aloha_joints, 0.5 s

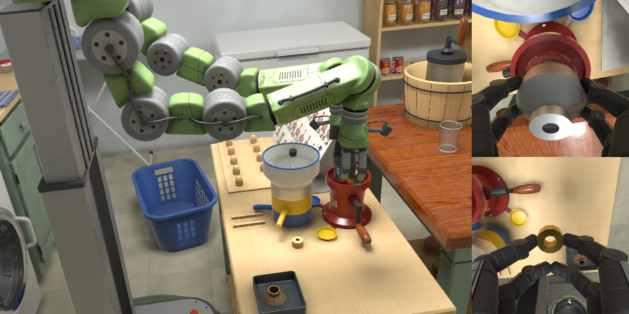R joints 4 14 57 37 122 146 -148, 580 -230 260, -7 1 -100, -7 -100 0, 25, tips 18 -20 146, 18 21 146, -18 7 142, -18 -7 142. L joints -22 38 18 42 145 106 63, 657 -28 197, 17 -5 -98, 26 97 0, 66, tips 19 42 146, 18 -40 147, -18 -40 147, -18 42 147. Torso joints 770. Base. Camera 222 -1206 856, 8 88 -46, 99 -13 -7
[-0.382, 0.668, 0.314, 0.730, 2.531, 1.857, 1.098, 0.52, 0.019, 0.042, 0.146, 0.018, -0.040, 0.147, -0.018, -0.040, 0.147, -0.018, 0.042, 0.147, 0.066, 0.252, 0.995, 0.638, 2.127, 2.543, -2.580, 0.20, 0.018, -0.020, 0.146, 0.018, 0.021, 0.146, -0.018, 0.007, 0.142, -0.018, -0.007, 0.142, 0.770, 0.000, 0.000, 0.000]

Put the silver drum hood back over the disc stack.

[-0.382, 0.683, 0.259, 0.710, 2.572, 1.769, 1.142, 0.54, 0.019, 0.043, 0.146, 0.018, -0.041, 0.147, -0.018, -0.041, 0.147, -0.018, 0.043, 0.147, 0.066, 0.251, 0.996, 0.638, 2.127, 2.544, -2.581, 0.08, 0.018, -0.004, 0.140, 0.019, -0.002, 0.137, -0.018, -0.001, 0.138, -0.018, 0.000, 0.139, 0.770, 0.000, 0.000, 0.000]
